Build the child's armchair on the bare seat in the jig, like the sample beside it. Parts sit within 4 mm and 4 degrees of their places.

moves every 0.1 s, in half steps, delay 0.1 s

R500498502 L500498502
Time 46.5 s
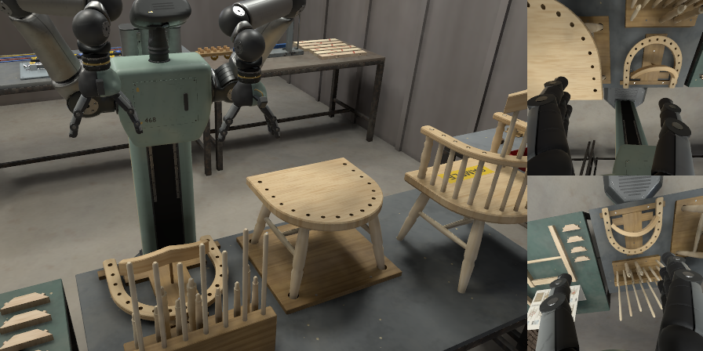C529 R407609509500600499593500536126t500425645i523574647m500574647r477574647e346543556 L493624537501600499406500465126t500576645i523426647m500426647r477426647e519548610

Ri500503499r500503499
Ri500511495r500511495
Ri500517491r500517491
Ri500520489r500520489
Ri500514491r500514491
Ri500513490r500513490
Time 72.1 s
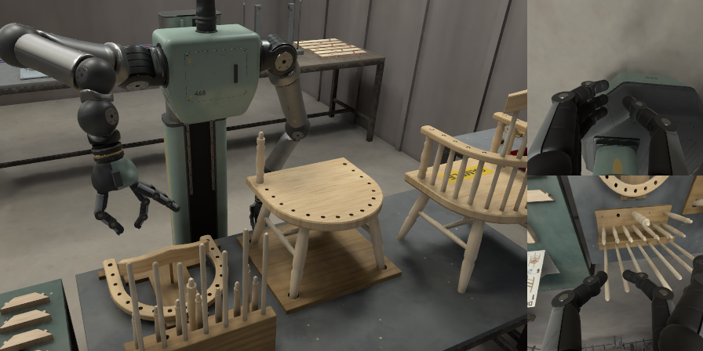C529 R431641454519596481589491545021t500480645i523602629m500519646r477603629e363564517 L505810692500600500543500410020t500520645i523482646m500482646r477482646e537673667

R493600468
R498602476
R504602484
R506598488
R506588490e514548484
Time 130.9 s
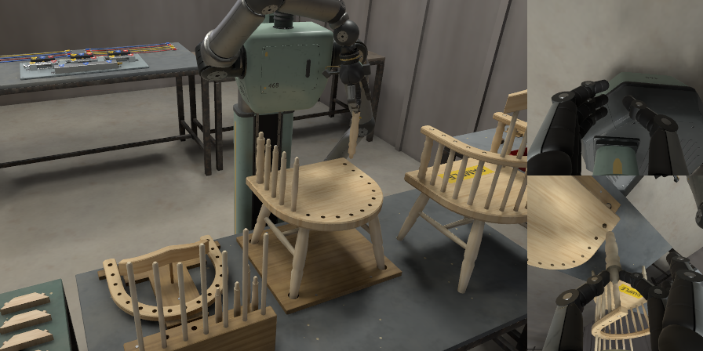C529 R576626602526597497536493593009t500485645i523579645m500512646r477579645e500538562 L573810709500600500532500405020t500520645i523482646m500482646r477482646e602673680

R482512494
R492516500e500502498
R496516502
R498516502
R498516502
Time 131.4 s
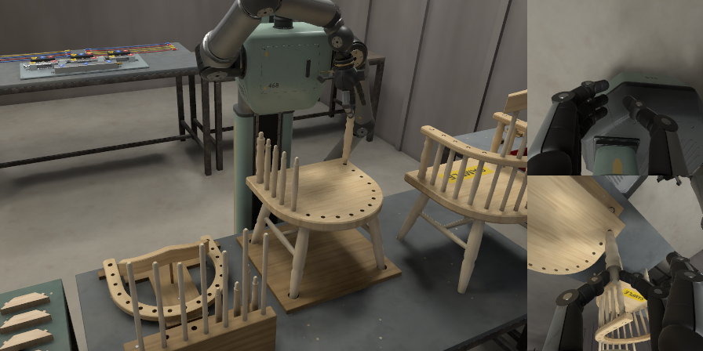C529 R573630601525597498537493593009t500485645i523579645m500512646r477579645e497539559 L573810709500600500532500405020t500520645i523482646m500482646r477482646e602673680

hold
Rt500509496i500499500m500489496r500499500
hold
hold
R498506500
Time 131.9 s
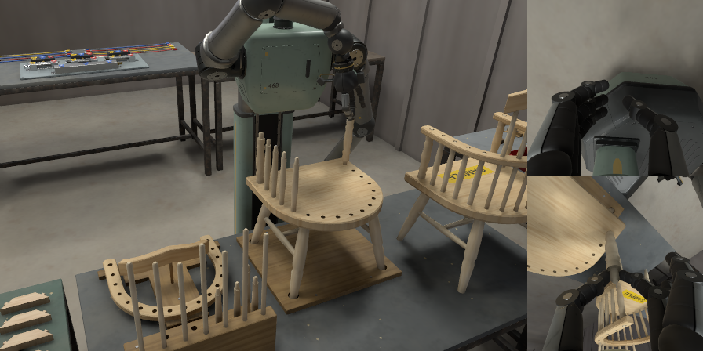C529 R573632601525597498537493593009t500485644i523578645m500512646r477578645e499540558 L573810709500600500532500405020t500520645i523482646m500482646r477482646e602673680

R498514500t500506498m500492497r500499500
R496518502t500502499m500497499r500499500
R496516502t500499500m500501500r500501500
Rr500501500
R498498500t500499500m500501500
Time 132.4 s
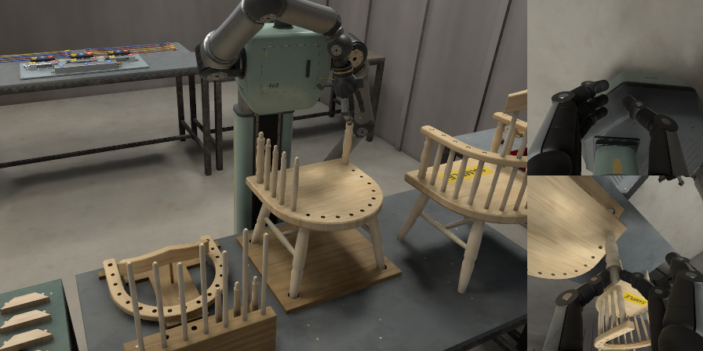C529 R573636601525597498537493593011t500484644i523578645m500513646r477578645e500542558 L573810709500600500532500405020t500520645i523482646m500482646r477482646e602673680

Rt500499500
Rt500497500m500503500
Rt500495500i500508496m500505500r500508496
R498496502i500516491m500505500r500514492
R498480502i500517491r500516491
R496460500i500513492m500502500r500513491
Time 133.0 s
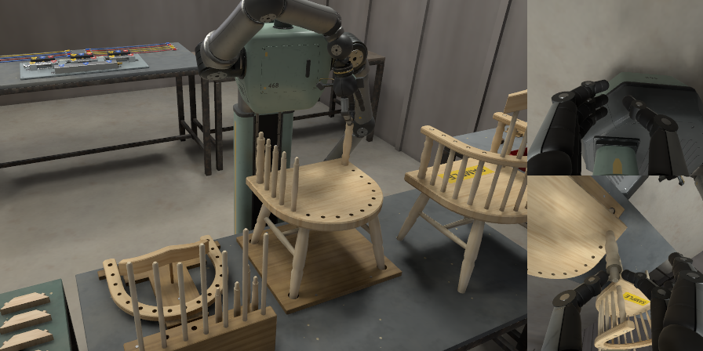C529 R573635601525597498537493593018t500481645i523581643m500517647r477582643e500542558 L573810709500600500532500405020t500520645i523482646m500482646r477482646e602673680

R490446492500502500500i500511492r500511491
R478444480500504500500t500501500i500507494m500499500r500508493
R459462453500510500500t500503499i500506495m500495498r500506495e438482485
R439484431500514500500t500501500i500504496m500499500r500506495
R432498421500516500500t500502500i500502498m500497499
